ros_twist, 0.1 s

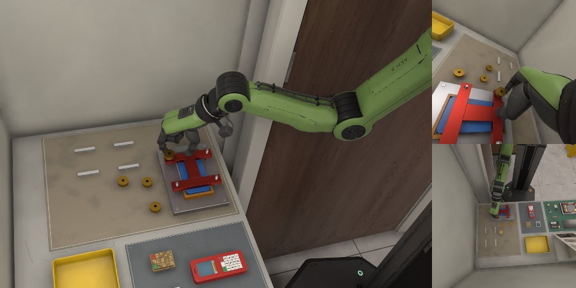R 600 -225 881, 0 0 -100, 98 -20 0, 22, tips 15 22 124, 14 75 126, 6 43 74, -10 40 66. Base. Camera 670 477 1706, -15 -65 -74, -99 10 11

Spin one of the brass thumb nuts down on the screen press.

twist: {linear: {x: -0.041, y: 0.003, z: -0.004}, angular: {x: 0.00, y: 0.00, z: 0.00}}
gripper: {position: 0.017}
thumb: {thumb_x: 0.000, thumb_y: 0.000, thumb_z: 0.000}
index: {index_x: 0.000, index_y: 0.000, index_z: 0.000}
middle: {middle_x: 0.000, middle_y: 0.000, middle_z: 0.000}
ring: {ring_x: 0.000, ring_y: 0.000, ring_z: 0.000}
cmd_vel: {linear: {x: 0.000, y: 0.000}, angular: {z: 0.00}}
